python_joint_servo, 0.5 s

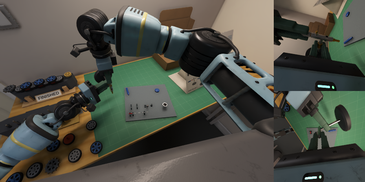R joints 116 3 -83 73 -89 97 153, 519 40 1026, -1 1 -100, 99 12 0, 12. L joints 56 40 -51 108 -98 9 -122, 548 52 978, 57 -82 0, 0 0 -100, 13. Torso joints 437. Base. Head -11 50. Camera 172 -15 1344, 62 -13 -77, -20 -98 0
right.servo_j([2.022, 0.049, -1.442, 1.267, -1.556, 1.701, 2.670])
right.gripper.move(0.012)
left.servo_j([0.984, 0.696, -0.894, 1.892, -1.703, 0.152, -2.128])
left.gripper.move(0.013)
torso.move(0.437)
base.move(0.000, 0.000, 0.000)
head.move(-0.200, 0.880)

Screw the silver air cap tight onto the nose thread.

right.servo_j([2.021, 0.047, -1.441, 1.264, -1.555, 1.706, 2.371])
right.gripper.move(0.027)
left.servo_j([0.984, 0.697, -0.896, 1.896, -1.701, 0.145, -2.139])
left.gripper.move(0.000)
head.move(-0.199, 0.879)
